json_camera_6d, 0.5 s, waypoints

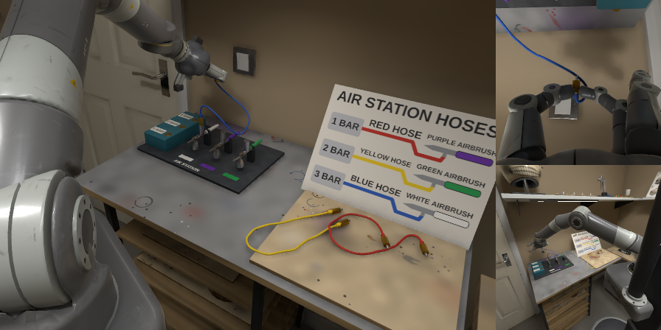R -106 -286 1142, 45 15 88, -80 -38 47, 6, tips 0 -19 161, 30 103 173, 0 10 162, -30 107 171. Camera 1498, 3 -84 -55
{"arm": {"position": [-0.106, -0.286, 1.142], "rotation": [-0.407, 0.912, 0.048, -0.795, -0.379, 0.474], "gripper": 0.006, "thumb": [0.000, -0.019, 0.161], "index": [0.030, 0.103, 0.173], "middle": [0.000, 0.010, 0.162], "ring": [-0.030, 0.107, 0.171]}}

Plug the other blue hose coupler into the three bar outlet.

{"arm": {"position": [-0.179, -0.212, 1.181], "rotation": [-0.494, 0.866, 0.083, -0.681, -0.444, 0.582], "gripper": 0.000, "thumb": [0.000, 0.003, 0.145], "index": [0.030, 0.108, 0.170], "middle": [0.000, -0.021, 0.137], "ring": [-0.030, 0.108, 0.170]}}
